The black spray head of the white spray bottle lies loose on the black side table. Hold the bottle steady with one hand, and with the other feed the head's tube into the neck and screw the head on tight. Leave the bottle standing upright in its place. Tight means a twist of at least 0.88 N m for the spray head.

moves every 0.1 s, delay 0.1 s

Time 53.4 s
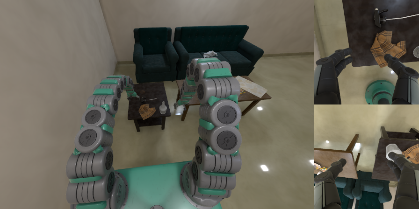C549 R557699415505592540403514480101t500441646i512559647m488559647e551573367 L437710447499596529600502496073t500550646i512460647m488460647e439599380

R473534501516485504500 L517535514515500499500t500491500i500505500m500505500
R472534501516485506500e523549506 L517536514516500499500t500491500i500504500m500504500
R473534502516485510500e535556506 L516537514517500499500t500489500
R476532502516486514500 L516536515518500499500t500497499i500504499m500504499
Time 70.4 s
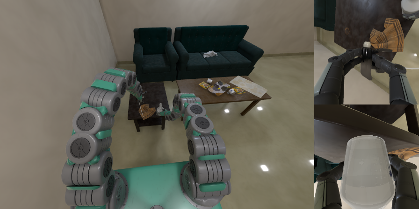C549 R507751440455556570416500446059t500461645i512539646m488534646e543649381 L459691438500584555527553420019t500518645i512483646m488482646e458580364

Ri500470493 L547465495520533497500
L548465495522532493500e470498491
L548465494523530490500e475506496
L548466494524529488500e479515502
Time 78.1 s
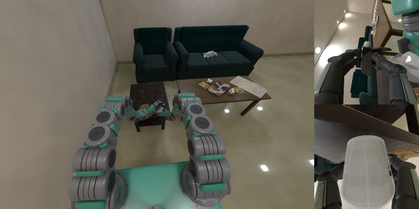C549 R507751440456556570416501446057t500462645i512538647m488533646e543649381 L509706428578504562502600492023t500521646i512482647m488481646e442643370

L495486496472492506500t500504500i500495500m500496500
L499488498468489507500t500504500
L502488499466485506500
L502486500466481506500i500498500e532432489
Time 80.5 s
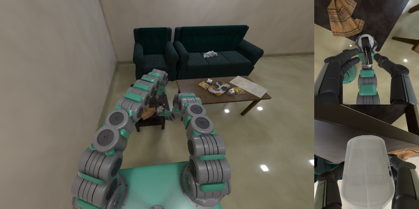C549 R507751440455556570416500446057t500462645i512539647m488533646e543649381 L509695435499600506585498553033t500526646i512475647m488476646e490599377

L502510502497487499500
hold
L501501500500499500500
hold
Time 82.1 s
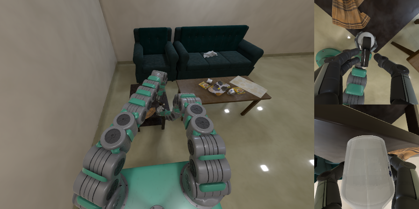C549 R507751440455556570416500446057t500462645i512539647m488533646e543649381 L510698436500600500571500570033t500526646i512475647m488476646e490609379

hold
hold
hold
hold
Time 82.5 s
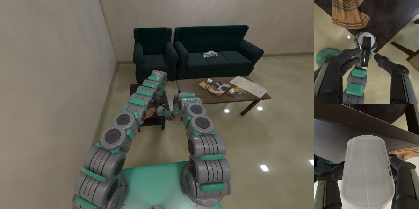C549 R507751440455556570416500446057t500462645i512539647m488533646e543649381 L510698436500600500571500570033t500526646i512475647m488476646e490609379

hold
hold
hold
L500507499
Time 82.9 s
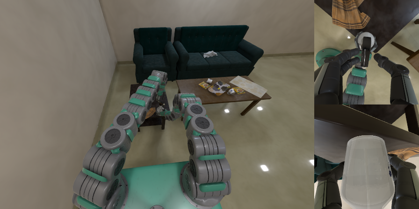C549 R507751440455556570416500446057t500462645i512539647m488533646e543649381 L510698436500600500571500570033t500526646i512475647m488476646e490609379

L500513499
L500516499
L500514500
L500508501
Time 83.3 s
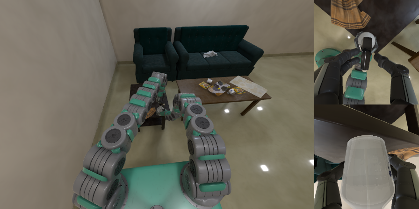C549 R507751440455556570416500446057t500462645i512539647m488533646e544649381 L510702436500600500571500570033t500526646i512476647m488476646e491612379

L500502501
hold
hold
hold
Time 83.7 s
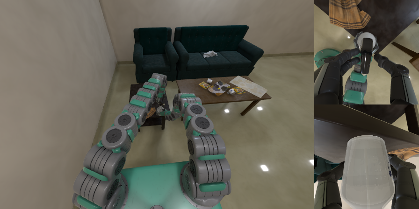C549 R507751440455556570416500446057t500462645i512539647m488533646e544649381 L510705436500600500571500570033t500526646i512475647m488476646e491613380

hold
L500501500t500495500i500504500m500503501
L500502500t500494500i500505500m500504501
Lt500494500i500505500
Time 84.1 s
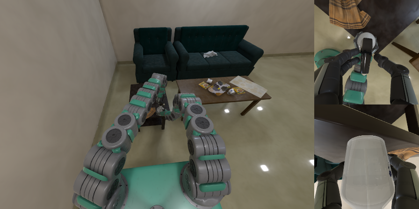C549 R507751440455556570416500446057t500462645i512539647m488533646e544649381 L510705436500600500571500570032t500525646i512476647m488476646e491613380

Lt500494500i500505500m500506500
Lt500494500i500505500m500506500
L500500500500503500500t500497500i500505500m500501500
L500500500500516500500t500495498i500503499m500505498
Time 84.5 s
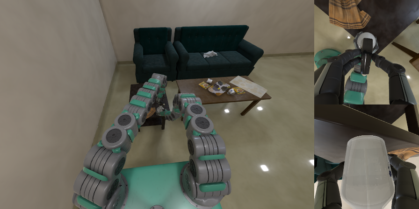C549 R507751440455556570416500446057t500462645i512539647m488533646e544649381 L510705436500600500571500570021t500518646i512481647m488480647e491613380

L500500500500532500500t500485493i500510496m500512495
L500500501500544500500t500476488i500518492m500519492
L500500501500550500500t500474487i500521491m500520492
L500500500500553500500i500521491
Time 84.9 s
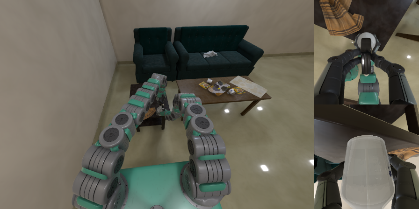C549 R507751440455556570416500446057t500462645i512539647m488533646e543649381 L510705436500600500593500537018t500517645i512481647m488482646e489614380

L500500499500554500500
L500500499499554500500
L500500500499554499500e495508501
L500500501500554499500
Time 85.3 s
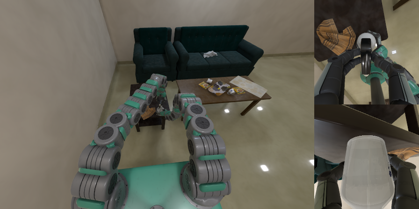C549 R507751440455556570416500446057t500462645i512539647m488533646e544649381 L510705436499600500593501463017t500516645i512481647m488483646e486618380

L500500500500554500500e498501500
L500500500500554500500e500501500
L501500500500554500500e502498500
L500500500500554500500e500499500
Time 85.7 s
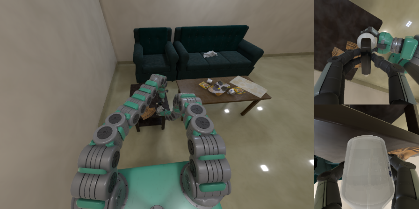C549 R507751440455556570416499446057t500462645i512539647m488533646e544649381 L510705436500600500541500409017t500516645i512482647m488483646e485619380

L501500500500554500500e500502500
L500500500500554500500e500500500
L501500500500553500500e499503500
L501500500500549500500e501499500
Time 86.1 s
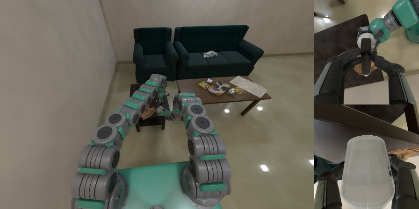C549 R507751440455556570416499446057t500462645i512539647m488533646e544649381 L510705436500600500466500406017t500516645i512482647m488483646e485619380

L501500500500541500500e502498500
L501500500500525500500e502499500
L500500500500510500500
hold
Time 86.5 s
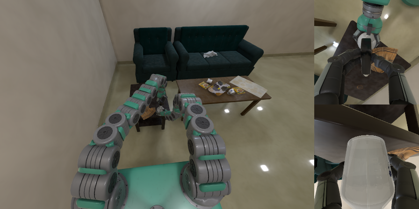C549 R507751440455555570416499446057t500462645i512539647m488533646e544649381 L510705436500600500421500439017t500516645i512482646m488483646e485619380

hold
hold
L501499500t500485493i500513495m500511496
L501497500t500497499i500502499m500502499
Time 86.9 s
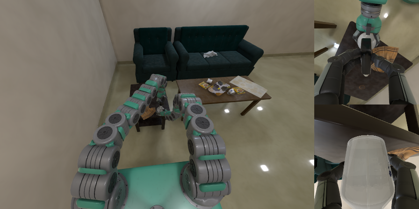C549 R507751440455555570416499446057t500462645i512539647m488533646e544649381 L510705436500600500419500441017t500516645i512482646m488483646e485619380

L500490500t500501500i500499500m500499500
L500483500500498500500t500501500i500498500m500498500
L500481500500493500500t500501499i500498500m500498500
L500486500500484500500t500501499i500497500m500497500
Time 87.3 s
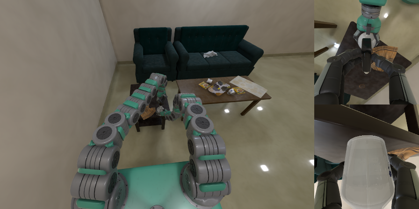C549 R507751440455556570416500446057t500462645i512539647m488533646e544649381 L510702436500600500420500440022t500519646i512480647m488481647e485616380

L500492500500469500500t500507500i500494500m500494500
L500496501500456500500i500496500
R500500500 L501499500499450500500i500497500
L499501499499449500500
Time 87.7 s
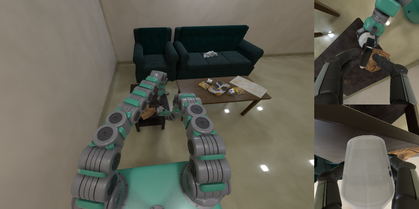C549 R507751440455556570416500446057t500462645i512538647m488533646e544649381 L510698436500600501450501413031t500524645i512476647m488477646e487610380

L500501499500449500500t500501500
L500501499500448500500t500501500
L500500500500448500500
L500500500500448501500
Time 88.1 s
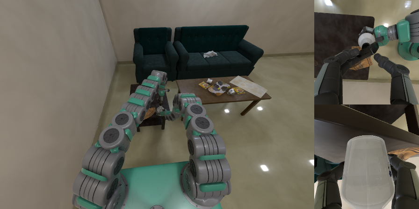C549 R507751440455556570416500446057t500462645i512538647m488533646e544649381 L510698436500600500522500402034t500526646i512475647m488475647e490608379

L500500500500449501500
L501500500500448500500
L500500500500448500500
L500501499500449501500
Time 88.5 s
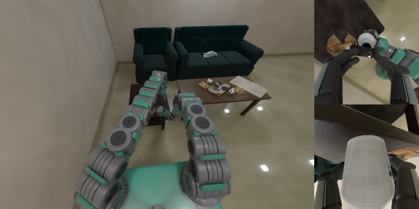C549 R507751440455556570416500446057t500462645i512538647m488533646e544649381 L510698436501600500582499443035t500526646i512475647m488475647e493610378

L500500500500449501500
L501499501501448500500
L500500500500450500500e502503498
L500502499499454500500e501504500
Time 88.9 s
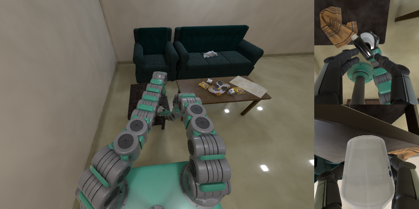C549 R507751440455556570416500446057t500462645i512538647m488533646e544649381 L510698436500600500599500514035t500526646i512475647m488475647e496614376

L499506500500464501500e501509500
L500511500500477501500
L500515501500488500500e499508502
L500516501e496501504
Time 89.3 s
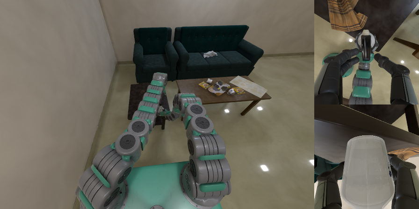C549 R507751440455556570416500446057t500462645i512538647m488533646e544649381 L510700436500600500579500561035t500526646i512475647m488475647e496617376

L500511500e497498503
Le499498501
L500501500
hold
